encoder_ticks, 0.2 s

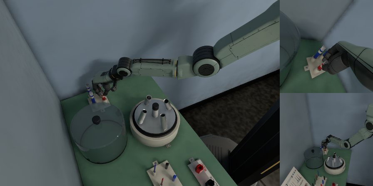R joints -4 36 48 -11 -41 15, 830 41 909, 10 -1 -99, 99 -11 11, 8, tips 20 43 149, 31 71 150, 8 68 150, -13 49 71. Torso joints 792. Base. Camera 448 626 1669, 18 -63 -76, -97 -26 -2
2006,2457,2589,1928,1577,2222,8,20,43,149,31,71,150,8,68,150,-13,49,71,792,0,0,2048

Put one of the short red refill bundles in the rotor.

2007,2457,2590,1929,1576,2221,0,20,56,145,29,64,148,8,61,147,-13,50,68,792,0,0,2048
